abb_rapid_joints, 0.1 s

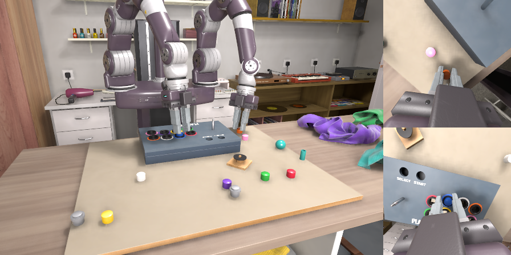R joints -24 16 29 97 0 30 0, 438 -21 88, 13 6 -99, 41 -91 0, 26. L joints 18 -1 50 112 46 20 -113, 351 224 38, 16 -20 -97, -79 -61 0, 20. Torso joints 682. Base. Camera 1133 -192 353, -90 26 -34, 28 96 0
T_ROB_R: MoveAbsJ [-24.2,16.3,28.6,96.5,-0.3,30.4,-0.1], vmax, fine, tool0;
T_ROB_R: g_MoveTo 26.3;
T_ROB_L: MoveAbsJ [17.8,-1.3,49.8,111.8,45.8,19.9,-113.4], vmax, fine, tool0;
T_ROB_L: g_MoveTo 19.7;
Set_torso [682.4];
Set_base [0.0,0.0,0.0];

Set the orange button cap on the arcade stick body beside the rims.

T_ROB_R: MoveAbsJ [-24.2,16.6,28.6,96.3,-0.2,30.3,-0.1], vmax, fine, tool0;
T_ROB_R: g_MoveTo 7.3;
T_ROB_L: MoveAbsJ [17.2,-1.6,48.2,113.1,44.6,20.3,-111.5], vmax, fine, tool0;
T_ROB_L: g_MoveTo 0.0;
Set_base [0.1,0.0,0.0];
